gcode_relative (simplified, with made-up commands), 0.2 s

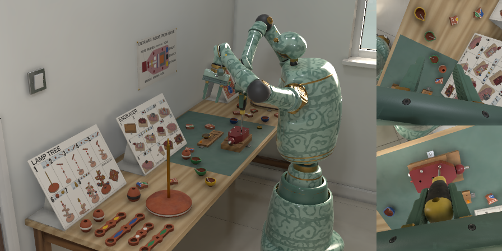R 343 3 240, 0 -1 -100, 30 95 -1, 31. L 455 332 374, 20 18 -96, 98 -1 20, 48. Base. Camera 117 2371 1079, 20 -91 -38, -98 -21 1

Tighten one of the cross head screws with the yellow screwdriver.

T1 G91 G1 X-0.1 Y0.1 Z1.1 A0.2 B0.1 C22.9 S0.3
